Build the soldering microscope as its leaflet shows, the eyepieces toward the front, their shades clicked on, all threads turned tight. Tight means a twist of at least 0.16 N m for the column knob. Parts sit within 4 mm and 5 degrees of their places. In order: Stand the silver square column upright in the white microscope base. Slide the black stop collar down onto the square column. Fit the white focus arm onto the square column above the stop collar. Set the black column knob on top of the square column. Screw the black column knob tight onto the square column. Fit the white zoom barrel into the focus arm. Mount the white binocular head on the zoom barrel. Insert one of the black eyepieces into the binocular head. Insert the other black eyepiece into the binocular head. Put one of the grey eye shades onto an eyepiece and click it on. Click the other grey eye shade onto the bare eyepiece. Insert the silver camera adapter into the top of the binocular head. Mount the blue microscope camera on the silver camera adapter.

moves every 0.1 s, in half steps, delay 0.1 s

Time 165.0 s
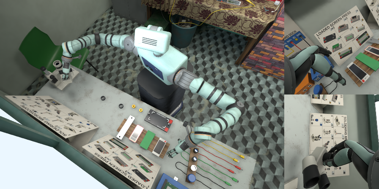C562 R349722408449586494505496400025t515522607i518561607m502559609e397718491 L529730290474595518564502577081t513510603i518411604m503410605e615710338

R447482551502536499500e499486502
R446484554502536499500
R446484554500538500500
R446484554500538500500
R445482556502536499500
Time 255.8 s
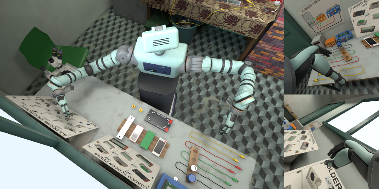C562 R381710328520571432545432442016t513525605i518554606m503553605e384735425 L600730323469595502513502599081t513510603i518411604m503410605e647710410

B497497537
B499498520
B500499511
B499499518
B498498534
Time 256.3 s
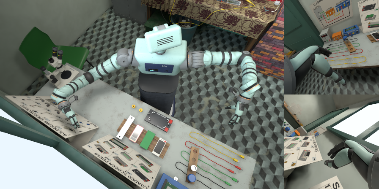C562 R396711314529571435551432448016t513525605i518554606m503553605e387735410 L613730335469595498501502600081t513510603i518411604m503410605e649710427

B497496549
B496495559
B496495562
B496495559
B497496550
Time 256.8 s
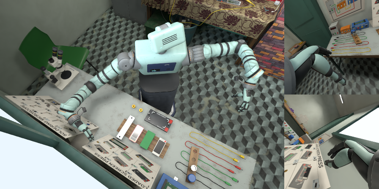C562 R421710295540571442560432459016t513525605i518554606m503553605e394735388 L631730358469595492482503598081t513510603i518411604m503410605e648710455

B498498537
B498499520
B499499511
B500497518
B500495534
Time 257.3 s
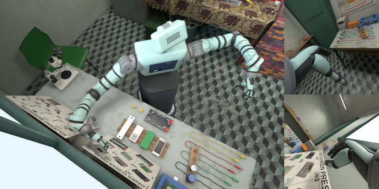C562 R439710286547571447565432466016t513525605i518554606m503553605e401735375 L640730374471595488470502595081t513510603i518411604m503410605e645710472

B500493549
B501491558
B501490562
B500491560
B500493553
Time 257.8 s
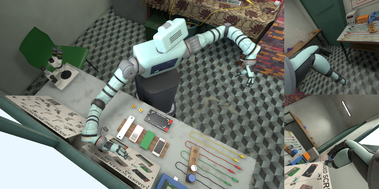C562 R467710274556571457570432479016t513525605i518554606m503553605e413735354 L648730398473595483453502588081t513510603i518411604m503410605e635710496

B500494540
B500496523
hold
hold
hold
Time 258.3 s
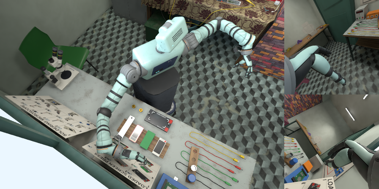C562 R487711269561571464572432488016t513525605i518554606m503553605e423735342 L650730415476595480442502581081t513510603i518411604m503410605e625710510

hold
R501498502
R512512497497498505500
R546546486491494515500
R596590479484488531500e568526469
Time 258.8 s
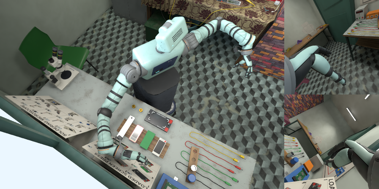C562 R490714268559572464574434490016t513525605i518554606m503553605e424735341 L650730415476595480442502581081t513510603i518411604m503410605e625710510

R649620485473478547500e603530460
R689624503461466556500e627520458
R697604526454456560500e635506462
R676574540451456557500
R631542540457464542500
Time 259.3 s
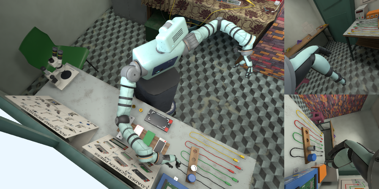C562 R534745268535581453593478531015t513525605i518554606m503553605e452741332 L651730414476595480442502581081t513510603i518411604m503410605e625710510

R571516527475480523500
R522502511489492507500
R501498502
R496498501500500500500
hold
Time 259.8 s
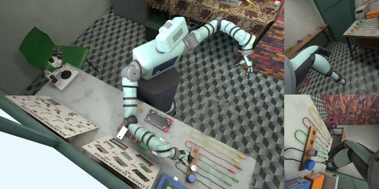C562 R548749272529577444589499545015t513525605i518554606m503553605e465739329 L650730415476595480442502581081t513510603i518411604m503410605e625710510

R504500499t500497500i500503500m500503500
R521516494499506498500t500491500i500508500m500509500
R539532490497512497500t500486500i500514500m500514500
R551540489496514499500t500486500i500513500m500514500
R553542488498514501500m500509500
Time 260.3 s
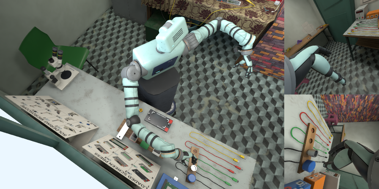C562 R554754269527577441592498540035t513516605i518563606m503563605e469741330 L651730415476595480442502581081t513510603i518411604m503410605e625710510

R539540490498512501500
R523538492498508501500
R511528495
R504518499500502500500
R498508501
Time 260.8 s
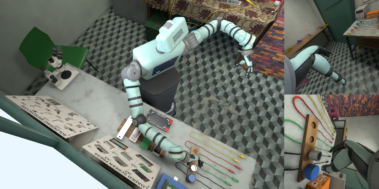C562 R562764267522576439594499533048t512509605i518569606m503570605e479743332 L651730414476595480442502581081t513510603i518411604m503410605e625710510

hold
R498498501
hold
hold
R496506501
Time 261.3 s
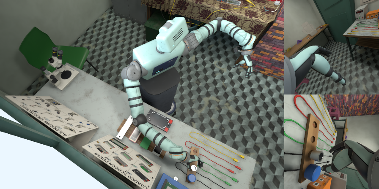C562 R562766267521576439595500532048t512509605i518569606m503570605e479743332 L651730415476595480442502581081t513510603i518411604m503410605e625710510

R496518501
R498524501500498500500
R499526502
R499526502
R496522501
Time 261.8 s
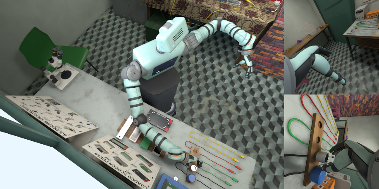C562 R563772267522577439594500533048t512509605i518569606m503570605e480745334 L651730414476595480442502581081t513510603i518411604m503410605e625710510

R496514501
R499508502
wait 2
R496496501
hold
Rt501506500i500494500m500494500
Rt502516500i500487500m500486500
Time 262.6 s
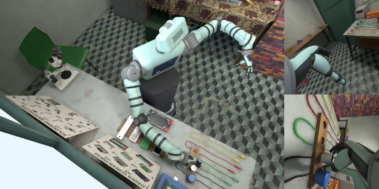C562 R562776267522576439594500533048t512509605i518569606m503570605e480746334 L651730414476595480442502581081t513510603i518411604m503410605e625710510

hold
hold
Rt501511498i500491498m500494499
Rt502517497i500490498m500492498
Rt502522495
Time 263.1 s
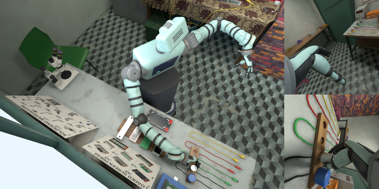C562 R562775267522576439594500533029t514518606i518560606m503559606e480746334 L651730415476595480442502581081t513510603i518411604m503410605e625710510

Rt502525493
Rt502526493
Rt502527492
hold
hold
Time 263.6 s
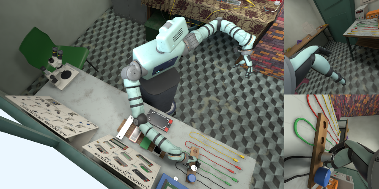C562 R562775267522576439594500533027t514521606i518561606m503560607e480746334 L651730414476595480442502581081t513510603i518411604m503410605e625710510

R498472501
R494446502
R470430504500502500500
R443424505502504501500
R421430507502508501500
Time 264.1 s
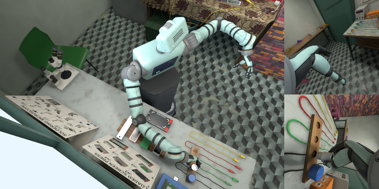C562 R560766267521577439595500533026t515522606i518562607m503561607e477744333 L651730414476595480442502581081t513510603i518411604m503410605e625710510

R407440510502510501500
R402448512504510501500
R400456514504512501500e423496506
R401460518504514501500
R399462519505516503500
